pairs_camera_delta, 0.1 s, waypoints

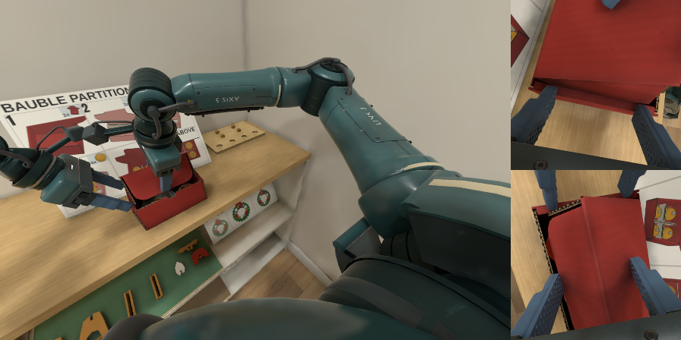R -233 10 410, -37 59 71, -60 -74 30, 69. L -319 59 406, 42 43 80, 64 48 -60, 78. Base. Camera 1209, 0 -77 -63

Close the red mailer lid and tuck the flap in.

R: position x=-1 y=+11 z=+11 rotation rx=-9.4 ry=+5.5 rz=-6.6 grip=-1 | L: position x=+0 y=+6 z=+5 rotation rx=-0.5 ry=-0.7 rz=+0.3 grip=+1 | base forward=+0 left=+0 turn_left=+0.0
